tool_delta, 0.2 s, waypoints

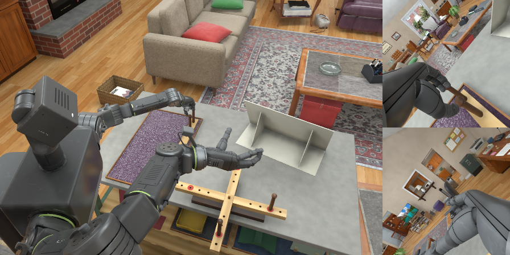R 132 563 554, 67 1 74, 74 15 -66, 81, tips 13 -10 103, 18 89 104, 3 90 105, -11 90 102, -24 88 86. L -16 1019 1224, 8 99 11, -57 14 -81, 33, tips 13 -16 105, 17 -63 106, 3 -62 105, -11 -63 103, -24 -64 91. Base. Camera 1165, -1 68 73, 100 1 0

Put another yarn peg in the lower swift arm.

R500500500 L499504518500500500498t500498500i500502500m500501500r500502500l501502500 B500500500
